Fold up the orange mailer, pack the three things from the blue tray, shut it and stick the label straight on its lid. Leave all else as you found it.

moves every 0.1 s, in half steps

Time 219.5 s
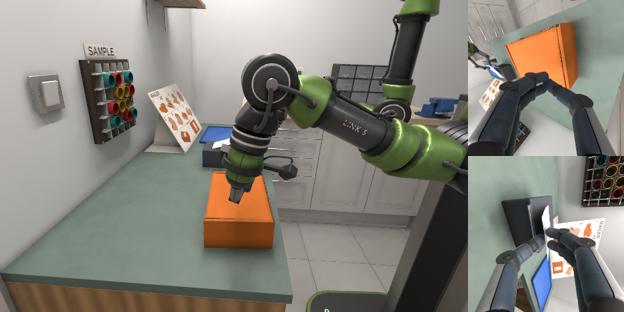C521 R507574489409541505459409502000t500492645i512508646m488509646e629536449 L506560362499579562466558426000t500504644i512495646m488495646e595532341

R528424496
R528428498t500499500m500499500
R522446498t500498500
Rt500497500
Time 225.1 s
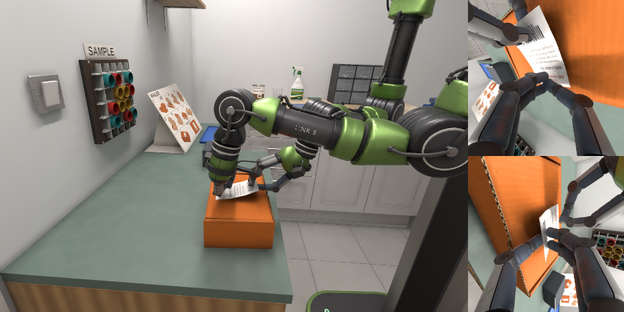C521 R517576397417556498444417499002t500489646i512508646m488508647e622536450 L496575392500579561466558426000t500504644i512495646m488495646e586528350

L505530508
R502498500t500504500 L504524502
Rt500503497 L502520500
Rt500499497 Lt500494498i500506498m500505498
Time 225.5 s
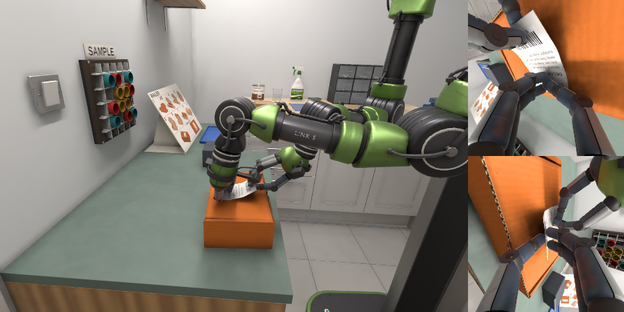C521 R517576397417556498444417499000t500492648i512508646m488508647e622536450 L497580394500579562466558426000t500503644i512494646m488494646e587528351

Rt500493498 Lt500487493i500513495m500511495
Rt500492498 Lt500482488i500519491m500516491
Rt500495497 Lt500483489
Rt500503496 Lm500515492
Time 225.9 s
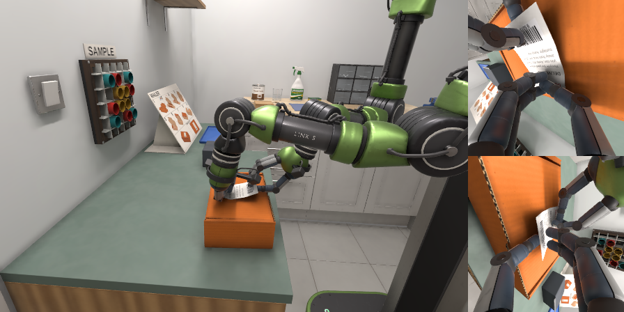C521 R516576397417556498444417499008t500483646i512508646m488508647e622536450 L497580394500578562466558426000t500498641i512494646m488496645e586528351

Rt500511496 L504510500m500514493
Rt500514498 Lt500486492i500518492
Rt500496502i500508500m500508500
Lt500487493i500516493m500512494
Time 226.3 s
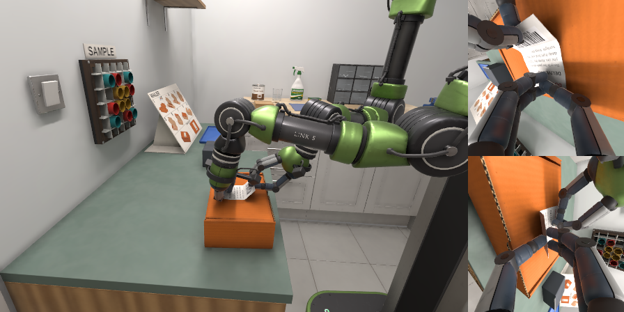C521 R517576397417556498444417499000t500492644i512509646m488509647e622536450 L497580394500578562466558426000t500498642i512494646m488496645e586528351

Rt500489502m500507500 Lt500491496i500512495m500509496
Rt500496500 Lt500495498i500509497m500506498
Rt500499500 Lt500500501i500505499m500502500
Lt500503501i500502500m500499500
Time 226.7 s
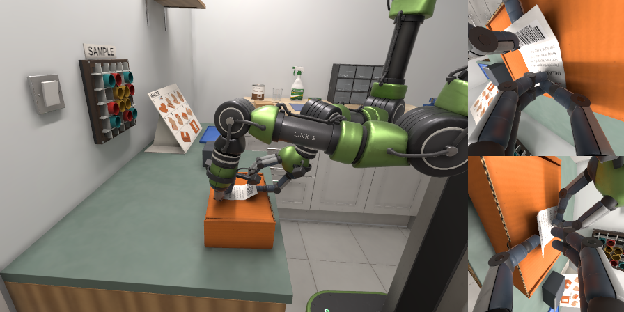C521 R517576397417556498444417499017t500482645i512516646m488516647e622536450 L497580394500578562466558426000t500499643i512494646m488495646e586528351

R504500500 Lt500501500i500504499m500500499
R514498499 Lt500499500i500505499m500502499
R524498500 Lm500503499
R532498500
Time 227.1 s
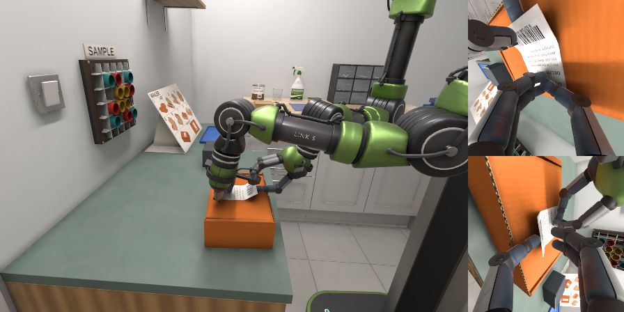C521 R518576397417556498444417499017t500482646i512516646m488516647e623536450 L496580394500578562466558426000t500500643i512493646m488494646e586528351

R534500502
R536500501
R536500501
R536500501
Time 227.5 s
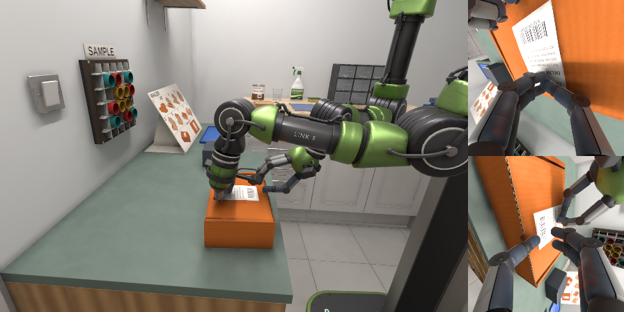C521 R524576397417556498444417499017t500482646i512516646m488516647e626536453 L496580394500578562466558426000t500500644i512493646m488494646e586528351

R537494511
R539474545
R542456581
R536442612
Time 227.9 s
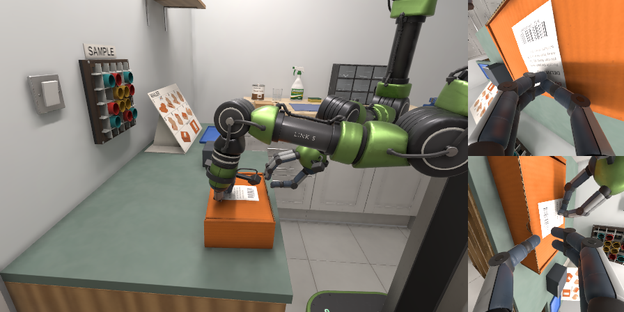C521 R530573402417556498444417499017t500482646i512516646m488516647e632536458 L496580394500578562466558426000t500500644i512493647m488494646e586528351

R527440626
R512444634 Lt500499499
R500448636
R490452639
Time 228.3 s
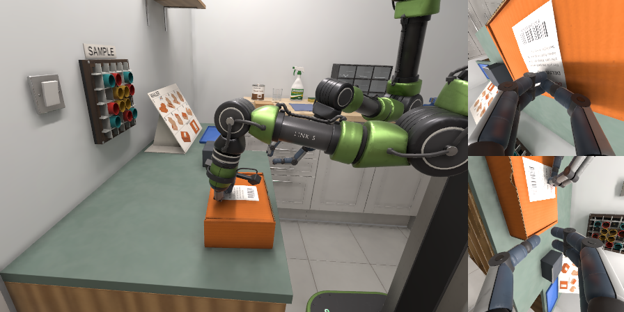C521 R532564423417556497444417499017t500482646i512516646m488516647e644534462 L497580394500578562466558426000t500500643i512494646m488494646e586528351

R489456627
R492470589
R497484548
hold
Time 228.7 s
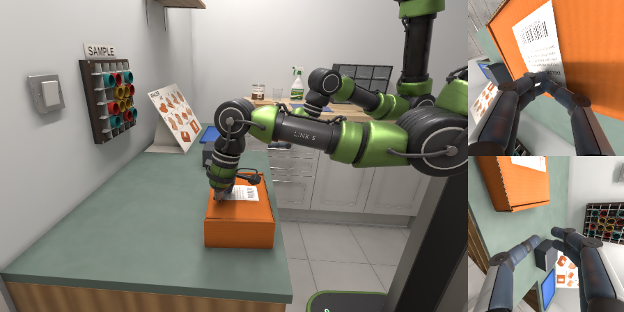C521 R531559439417556497444417499017t500482646i512516646m488516647e649533456 L496580394500578562466558426000t500500643i512493646m488494646e586528351

hold
R500498502
hold
L506504502
L506490504498498500500
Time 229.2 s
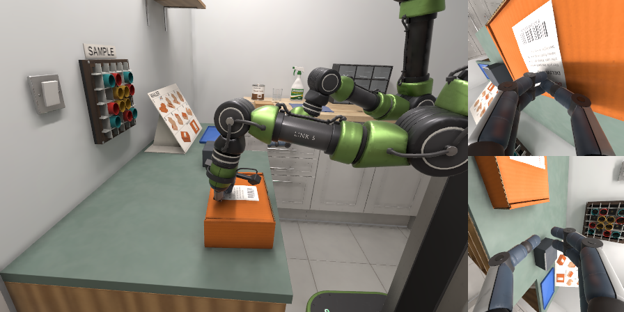C521 R530559439417556498444417499017t500482646i512516646m488516647e649533456 L496580394500578562466558426000t500500643i512493646m488494646e586528351

L519478507
L549476513
L569482517t500499500
L561500514i500504498
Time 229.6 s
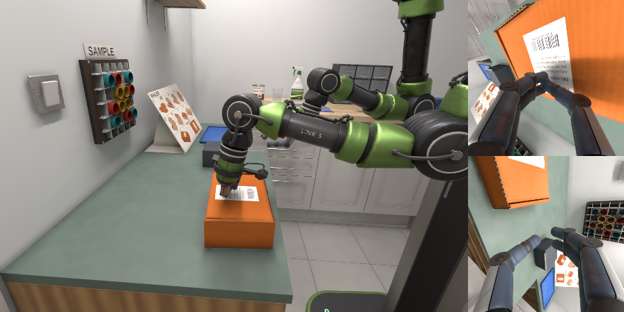C521 R530559440417556498444417499017t500482646i512516646m488516647e649533456 L502578396500579561467558425000t500500644i512495647m488495646e591530350

L537514507t500498499i500505498
L514522501t500498499m500503499
L504524500m500504498
L502518500t500497498i500505497
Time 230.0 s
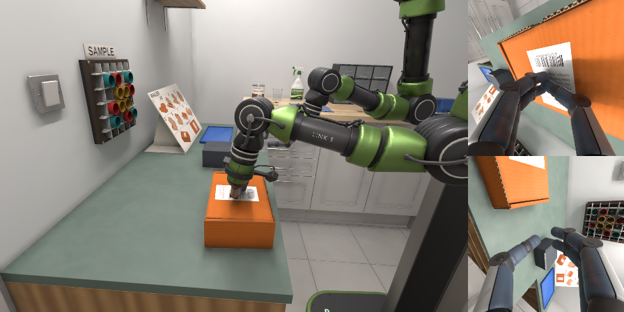C521 R530559439417556498444417499017t500482646i512516646m488516647e649533456 L506580397500579561466558425000t500501644i512495647m488495646e595531350

L502504500t500500501i500502499m500501499
L504488500t500501501m500500499
L508476497t500499500i500504499m500501499
L523474488t500500499m500502499
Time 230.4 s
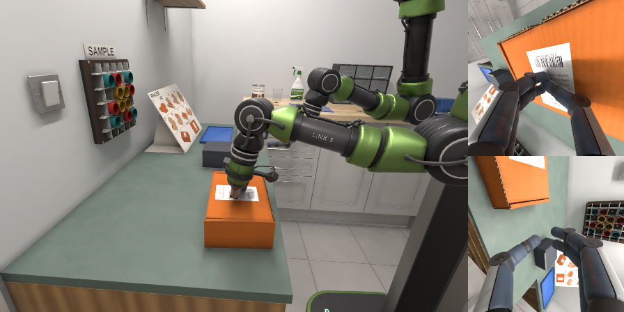C521 R530559439417556498444417499017t500482646i512516646m488516647e649533456 L506579396500579561467558426000t500501644i512494647m488494646e595531350

L541482479t500499499i500505498m500503499
L554490472t500498499i500506498m500504499
L552496472t500496498i500506497m500505498
L539508479t500495498i500507497m500505498
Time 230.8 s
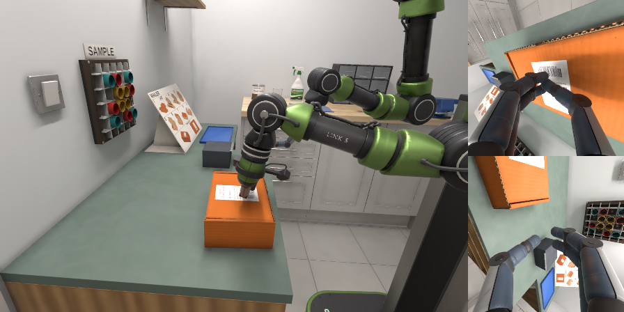C521 R530559439417556498444417499017t500482646i512516646m488516647e649533456 L512577394499579561466557425000t500501643i512495646m488495646e602533347

L521518488
L508524495t500498499i500504498m500503499
L504526498t500502501i500501500m500499500
Lt500503501
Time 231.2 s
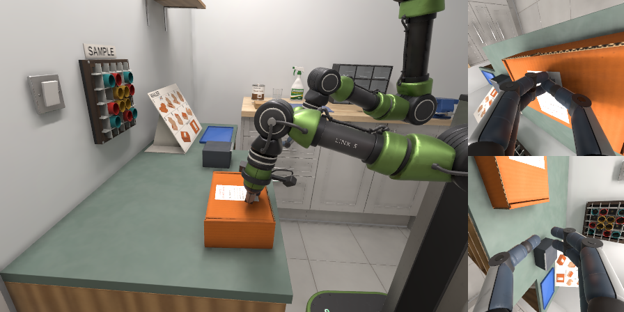C521 R530559439417556498444417499017t500482646i512516646m488516647e649533456 L515580392500579561466558425000t500501644i512495646m488495646e604534347

L502504500
L504486500t500498499i500504498m500502499
L503474512
L501472548i500504498m500503499
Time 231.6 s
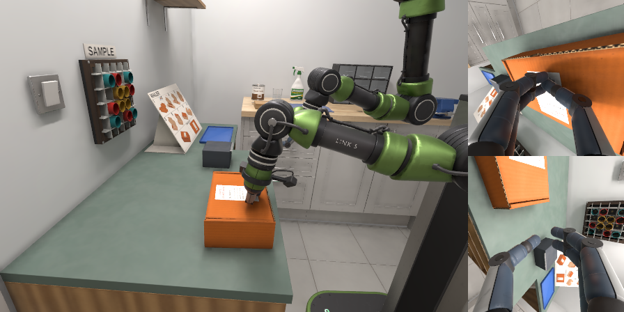C521 R530559439417556498444417499017t500482646i512516646m488516647e649533456 L516579392500579561467558425000t500501643i512495646m488494646e604534347

L501482574i500505498m500504499
L503500566t500497499
L503512540t500496498i500506497m500505498
Lt500495498
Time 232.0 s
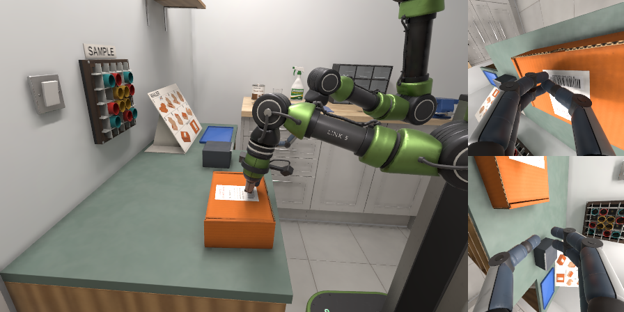C521 R530559440417556498444417499017t500482646i512516646m488516647e649533456 L515578401500579561466557425000t500501643i512495646m488495646e602533349

Li500506497
L502502500t500498499i500504498m500503498
Lt500502501i500501500m500499500
hold
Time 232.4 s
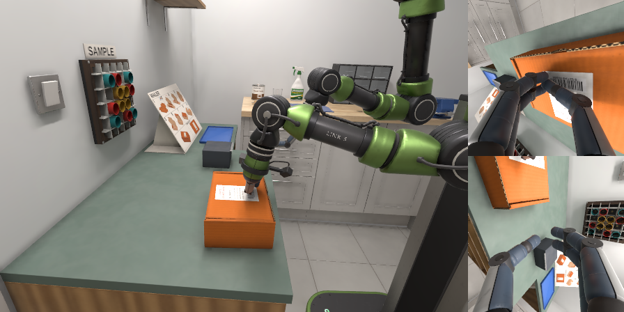C521 R530559439417556498444417499017t500482646i512516646m488516647e649533456 L515579402500579561466558425000t500501644i512495646m488495646e602533350

hold
L502508500t500501500i500501499
L502516498
L502516498
L502506498
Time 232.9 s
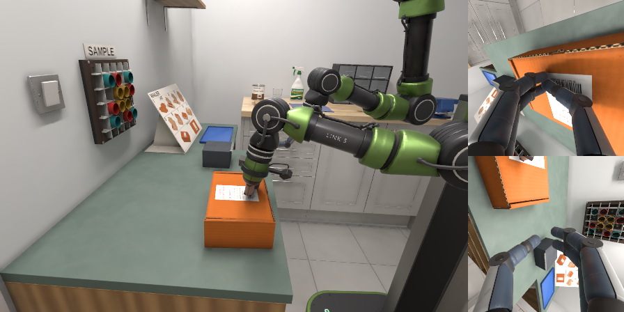C521 R530559439417556498444417499017t500482646i512516646m488516647e649533456 L515581402500579561466558426000t500501643i512495646m488494646e602533349

L502490500t500498500i500503499m500502499
L496474500i500504499
L462472501t500499500m500503499
L424478499t500498499i500505498
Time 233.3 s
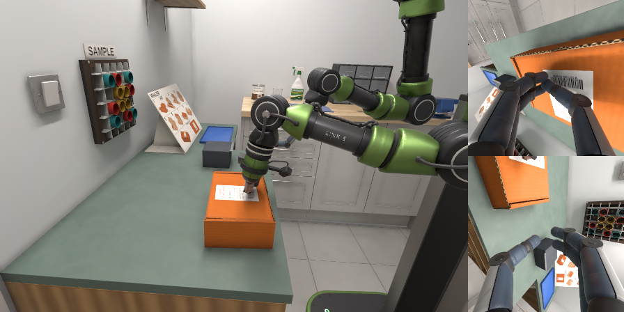C521 R530559439417556498444417499017t500482646i512516646m488516647e649533456 L515579402500579561467558425000t500501644i512495646m488494646e600533350

L396488497t500497498i500506497m500505498
L387494496t500496498
L415504496t500495498i500506497m500505498
L454514497i500507497m500506497
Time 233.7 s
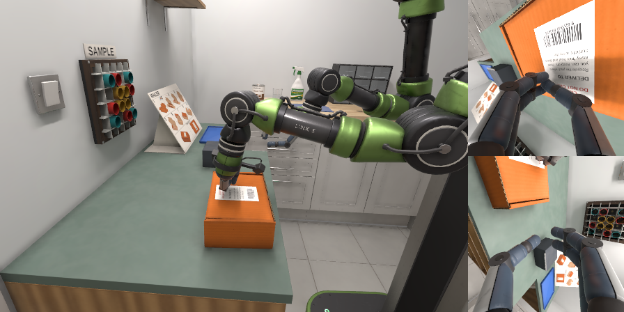C521 R530559440417556498444417499017t500482646i512516646m488516647e649533456 L498578402500579562466558426000t500501643i512496646m488495646e586527353

L484520497t500497499i500505498m500504498
L498522498t500502501i500501500m500499500
L500516500
L502508500t500501500
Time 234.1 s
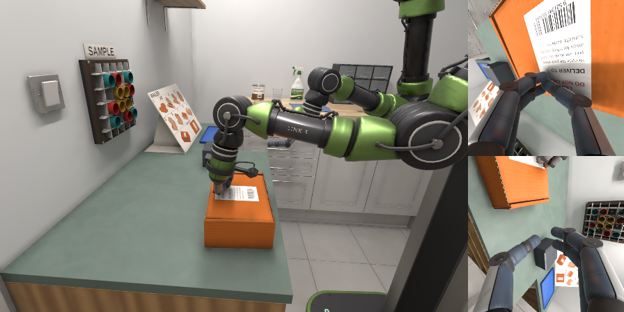C521 R531558439417556498444417499017t500482646i512516646m488516647e649533456 L495580401500579562466558426000t500501644i512495646m488494646e584526354

L502494500t500498499i500503499m500503499
L502480494
L501476462
L503480430i500504498
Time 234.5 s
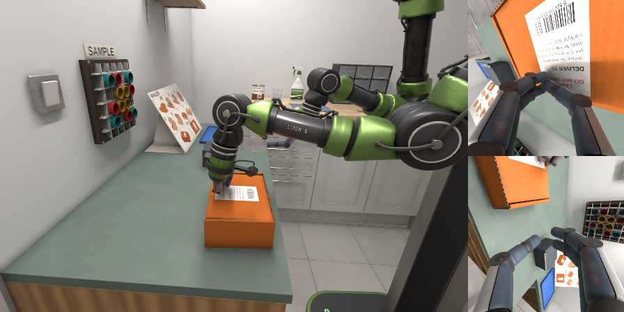C521 R530559440417556498444417499017t500482646i512516646m488516647e649533456 L495578400500579561467558425000t500501643i512495646m488494646e584527353

L505496429t500497499i500505498m500504498
L505512454i500506497
L503520480t500496498m500505498
L502524494t500495497i500507497
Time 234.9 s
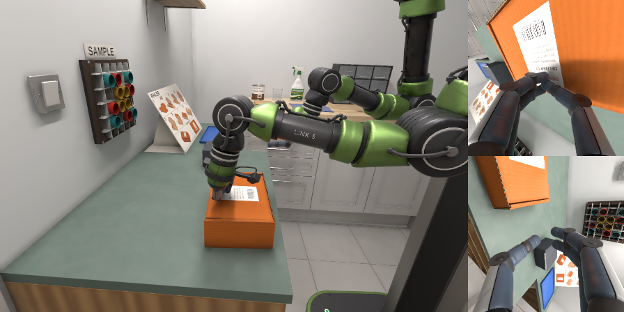C521 R531559439417556498444417499017t500482646i512516646m488516647e649533456 L496579391500579561466558426000t500501643i512496646m488495646e586528350

L500518498t500497498i500505498m500504498
Lt500500501i500501500m500500499
Lt500501501m500500499
Lm500501500
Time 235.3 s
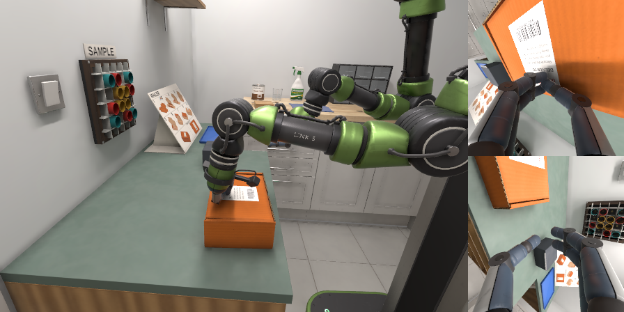C521 R531559439417556498444417499017t500482646i512516646m488516647e649533456 L495580391500579562466558426000t500500643i512494646m488494646e585528350

Lt500499499i500504498m500503499
hold
Lt500498500i500506499m500504499
Li500506499
L502504502t500499500m500503499
L502488504t500505501i500500499m500498499
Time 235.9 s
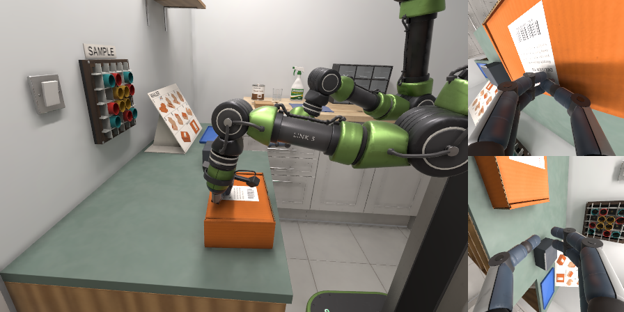C521 R530559439417556498444417499017t500482646i512516646m488516647e649533456 L495580391500579562466558426000t500500643i512493646m488494646e585528350

L504472502t500516502i500491500m500490500
L510460495t500520502i500487500m500486500
L517454485t500520502i500485501m500485501
L524442476t500512500
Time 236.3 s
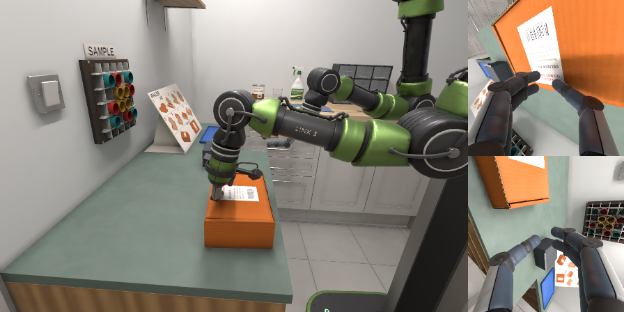C521 R530559440417556498444417499017t500482646i512516646m488516647e649533456 L496576390500579561466558425019t500518646i512483646m488482646e586528350

L526430468t500506500
L534424443
L540430417
L548442392
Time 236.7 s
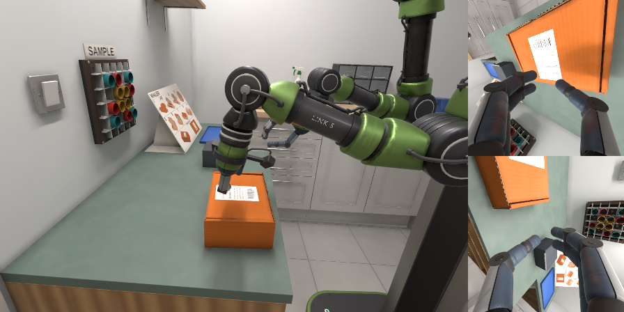C521 R530559440417556498444417499017t500482646i512516646m488516647e649533456 L501565383499579561466557425030t500524645i512478647m488477647e590530347

L551452378
L555460372
L551464376
L540474409
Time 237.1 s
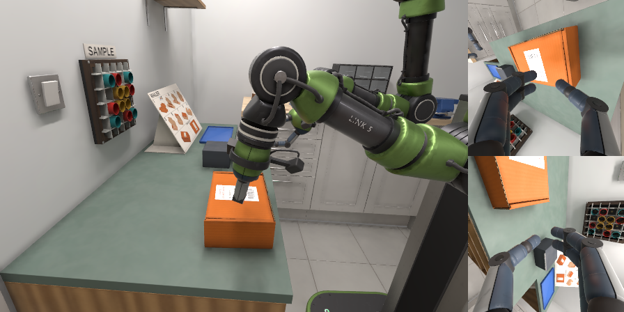C521 R530559439417556498444417499017t500482646i512516646m488516647e649533456 L510557361499579561466558426030t500524645i512477647m488477647e597532341

hold
L511494479500500500500
hold
hold
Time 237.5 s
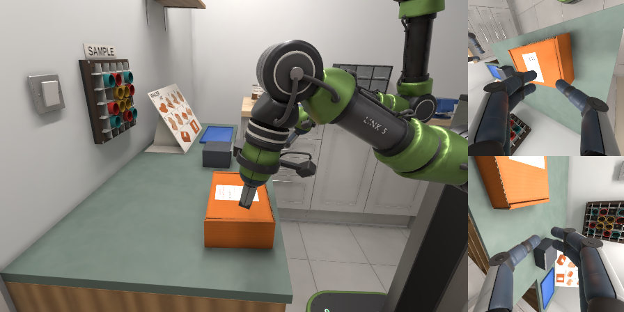C521 R530559439417556498444417499017t500482646i512516646m488516647e649533456 L512556357499579561466558426030t500524645i512477647m488477647e599533340

hold
hold
hold
hold
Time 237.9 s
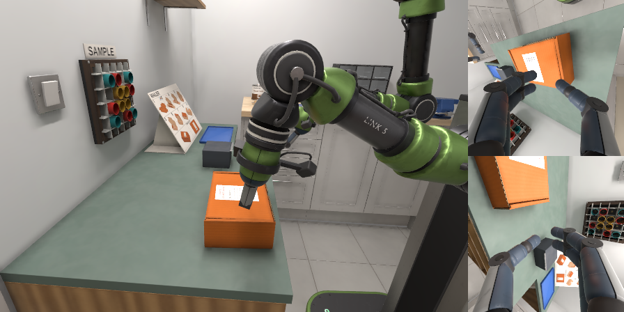C521 R530559439417556498444417499017t500482646i512516646m488516647e649533456 L512556357499579561466558426030t500524645i512477647m488477647e599533340

hold
hold
hold
hold
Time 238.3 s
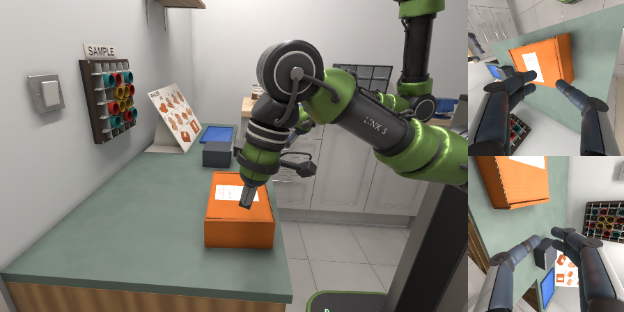C521 R530559439417556498444417499017t500482646i512516646m488516647e649533456 L512556357499579561466558425030t500524645i512477647m488477647e599533340

done
